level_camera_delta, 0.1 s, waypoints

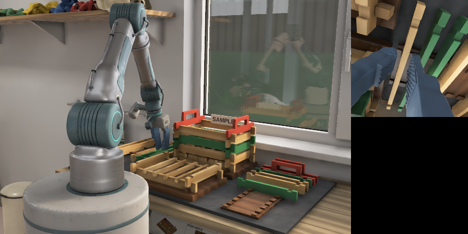R -65 433 1610, 14 97 19, -79 -1 61, 20. Base. Camera 526, 0 18 98, 100 -1 0

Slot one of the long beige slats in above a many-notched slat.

R501510503502500499500 B501500500
